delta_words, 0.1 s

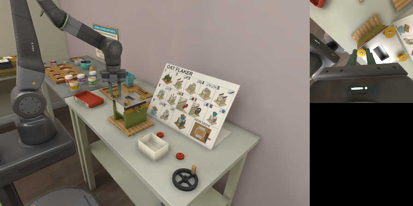R -183 411 862, 0 100 0, 99 0 13, 27. Base. Camera 1431, 1 47 88, 100 -2 0

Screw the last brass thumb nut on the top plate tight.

R right 0 cw 29 close 10 B500500500
